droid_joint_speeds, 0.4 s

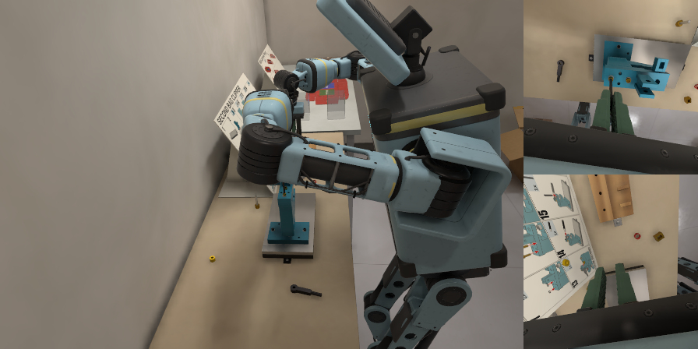R joints 98 80 -84 118 -90 92 -52, 367 -409 221, 0 0 -100, -100 0 0, 16. L joints 118 8 -94 102 -74 85 -95, 354 -37 286, -2 0 -100, -13 -99 0, 5. Torso joints 500. Base. Camera 216 900 851, 18 -84 -52, -98 -14 -11

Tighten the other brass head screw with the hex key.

[0.00, 0.00, 0.00, 0.00, 0.00, 0.00, 0.00, 0.86, -0.10, -0.01, 0.12, 0.00, -0.10, 0.14, -1.72, 1.00, -0.001, 0.000, 0.000, 0.000]
